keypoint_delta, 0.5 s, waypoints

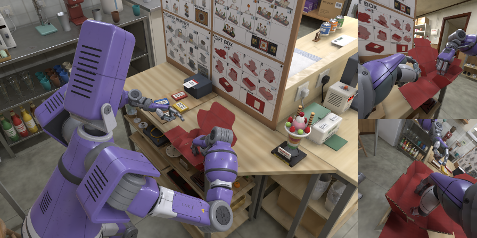R 39 933 812, 0 100 0, -59 0 81, 42, tips 15 18 124, 23 75 125, 6 76 125, -10 40 66. L -91 889 975, 39 68 -63, -92 33 -21, 0, tips 33 -78 94, 29 -110 121, 5 -40 64, -9 -37 59. Base. Camera 1800, -4 66 75, 100 6 0

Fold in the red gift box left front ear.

R501508499502500494497501502t502498501i500503501m500499500r500500501 L504534509532455477529462489t500499501i500500500m500500501r500500500 B500500500
